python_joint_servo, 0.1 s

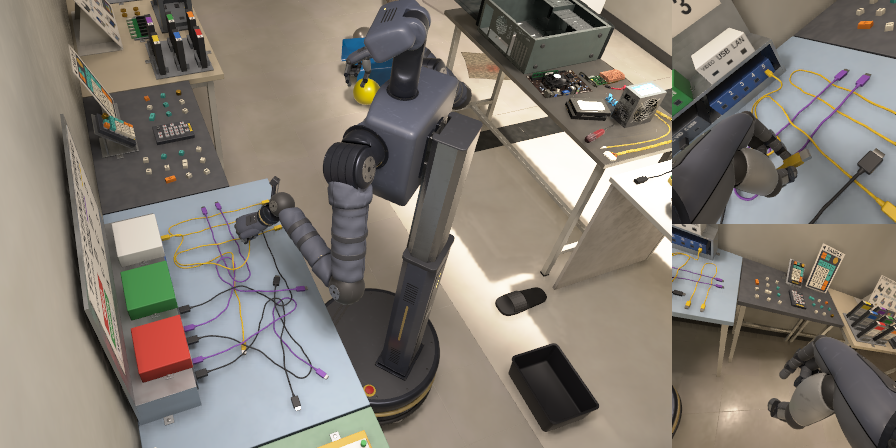R joints -16 50 40 121 84 -90 -12, 367 -398 295, -9 18 -98, 90 43 0, 16, tips 15 25 125, 15 69 126, 7 43 74, -10 40 66, -22 39 60. L joints -17 20 -16 124 -13 -74 64, 393 222 72, 10 -17 -98, -82 -57 1, 1, tips 15 -36 124, 16 -58 126, 7 -45 63, -10 -43 55, -22 -42 51. Torso joints 822. Base. Camera -358 1142 1423, 30 -60 -74, -87 -49 5
right.servo_j([-0.280, 0.875, 0.694, 2.113, 1.468, -1.578, -0.212])
right.gripper.move(0.016)
right.move_thumb(0.015, 0.025, 0.125)
right.move_index(0.015, 0.069, 0.126)
right.move_middle(0.007, 0.043, 0.074)
right.move_ring(-0.010, 0.040, 0.066)
right.move_little(-0.022, 0.039, 0.060)
left.servo_j([-0.298, 0.343, -0.283, 2.171, -0.230, -1.295, 1.117])
left.gripper.move(0.001)
left.move_thumb(0.015, -0.036, 0.124)
left.move_index(0.016, -0.058, 0.126)
left.move_middle(0.007, -0.045, 0.063)
left.move_ring(-0.010, -0.043, 0.055)
left.move_little(-0.022, -0.042, 0.051)
torso.move(0.822)
base.move(0.000, 0.000, 0.000)

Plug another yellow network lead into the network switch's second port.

right.gripper.move(0.015)
right.move_thumb(0.015, 0.025, 0.124)
right.move_little(-0.021, 0.039, 0.059)
left.servo_j([-0.261, 0.225, -0.247, 2.125, -0.385, -1.396, 1.273])
left.gripper.move(0.000)
left.move_thumb(0.019, -0.060, 0.115)
left.move_index(0.020, -0.034, 0.115)
left.move_middle(0.007, -0.045, 0.064)
left.move_ring(-0.010, -0.044, 0.055)
left.move_little(-0.021, -0.041, 0.052)
